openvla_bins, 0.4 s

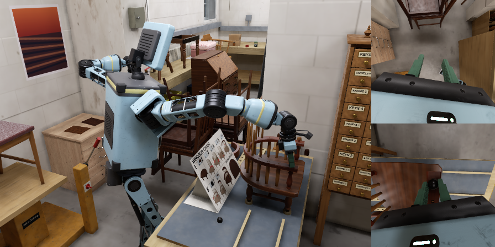R 473 176 1313, 23 91 34, -20 39 -90, 25. L -346 -280 2203, 27 76 59, 71 25 -66, 46. Base. Camera 1755, -2 -92 -39

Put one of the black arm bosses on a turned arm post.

128 128 128 128 128 128 83 128 128 128 128 128 128 106 128 128 128
